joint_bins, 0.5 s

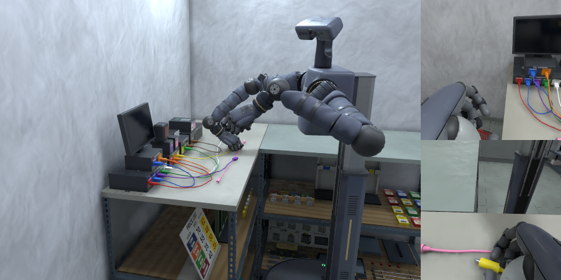R joints 81 37 -120 69 -64 97 66, 418 -335 -3, -25 -44 -86, -88 48 1, 6, tips 17 32 106, 18 62 108, 6 43 74, -10 40 66, -22 39 59. L joints 133 110 -109 134 -96 69 -123, 399 361 289, 17 -47 -86, -94 -34 0, 15, tips 17 -26 106, 17 -69 108, 6 -43 74, -10 -40 66, -21 -40 59. Torso joints 768. Base. Camera 356 1632 636, 10 -95 -29, -99 -10 0

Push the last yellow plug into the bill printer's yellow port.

128 128 128 128 128 128 128 1 128 129 128 128 126 128 128 128 128 128 128 128 128 128 128 128 128 128 128 128 128 128 41 128 128 128 128 128 128 128 128 128 128 128 128 128 128 128 128 128 128 128
